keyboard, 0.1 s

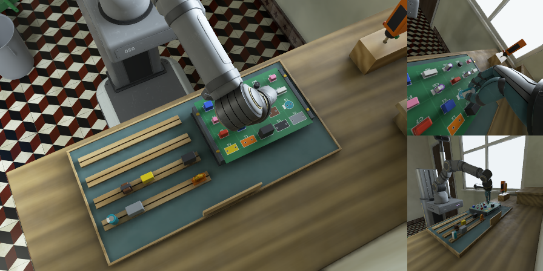R 125 706 349, 0 100 0, 70 0 71, 11, tips 13 28 105, 20 51 105, 5 52 105. Base. Camera 796, 0 92 38, 100 -1 0

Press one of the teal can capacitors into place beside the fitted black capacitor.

> f1 x11
